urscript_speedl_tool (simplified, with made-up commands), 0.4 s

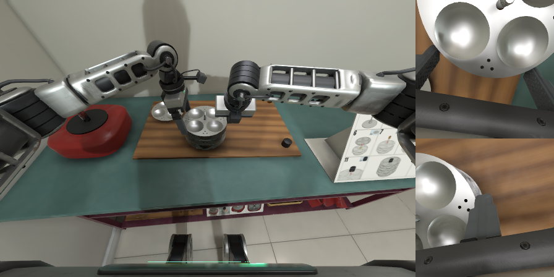R 79 336 370, 1 91 42, 100 0 -2, 0. L -78 337 374, 16 99 0, -1 0 -100, 110. Base. Head 0 50. Camera 453, 0 77 64, 100 0 0

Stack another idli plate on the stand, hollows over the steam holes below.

right: speedl(in_tool([0.000, 0.024, 0.000, 0.00, 0.00, 0.00]), a=5)
right: rq_move(255)
left: speedl(in_tool([-0.024, 0.000, -0.002, 0.00, 0.00, 0.00]), a=5)
left: rq_move(2)
set_base([0.000, 0.000, 0.000])
set_head([0.00, 0.00])
